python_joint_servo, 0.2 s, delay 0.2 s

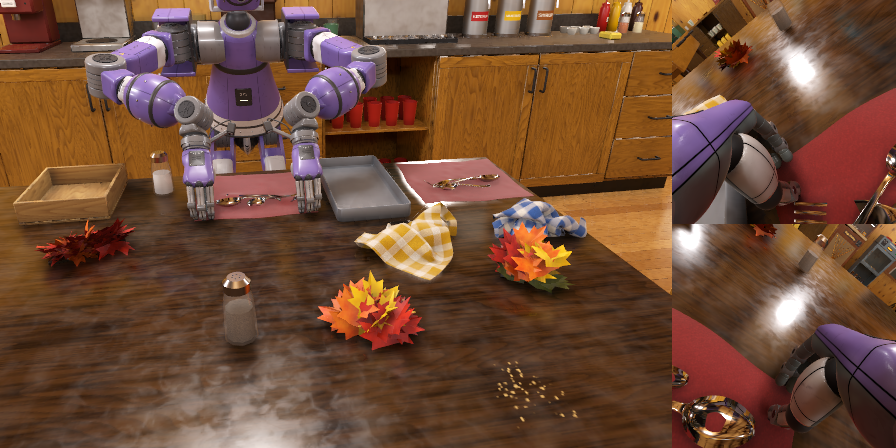R joints 117 31 -97 85 50 -60 67, 658 -103 765, 0 0 -100, 100 0 0, 24, tips 15 28 124, 21 66 125, 4 66 125, -13 67 122. L joints 118 33 -97 85 51 -59 66, 660 112 765, 0 0 -100, -100 0 0, 24, tips 15 -27 124, 21 -66 125, 4 -66 125, -12 -67 122. Torso joints 293. Base. Camera 1770 -12 1258, -88 16 -44, 18 98 0
right.servo_j([2.050, 0.549, -1.694, 1.486, 0.874, -1.049, 1.171])
right.gripper.move(0.024)
right.move_thumb(0.015, 0.028, 0.124)
right.move_index(0.021, 0.066, 0.125)
right.move_middle(0.004, 0.066, 0.125)
right.move_ring(-0.013, 0.067, 0.122)
left.servo_j([2.055, 0.567, -1.700, 1.482, 0.886, -1.032, 1.154])
left.gripper.move(0.024)
left.move_thumb(0.015, -0.027, 0.124)
left.move_index(0.021, -0.066, 0.125)
left.move_middle(0.004, -0.066, 0.125)
left.move_ring(-0.012, -0.067, 0.122)
torso.move(0.293)
base.move(0.000, 0.000, 0.000)

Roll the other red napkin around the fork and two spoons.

right.servo_j([2.042, 0.547, -1.695, 1.482, 0.867, -1.044, 1.174])
right.gripper.move(0.015)
right.move_thumb(0.016, 0.037, 0.122)
right.move_index(0.020, 0.062, 0.124)
right.move_middle(0.004, 0.064, 0.124)
right.move_ring(-0.013, 0.061, 0.122)
left.servo_j([2.047, 0.566, -1.702, 1.478, 0.880, -1.027, 1.157])
left.gripper.move(0.014)
left.move_thumb(0.016, -0.038, 0.122)
left.move_index(0.021, -0.061, 0.124)
left.move_middle(0.004, -0.064, 0.125)
left.move_ring(-0.012, -0.061, 0.122)
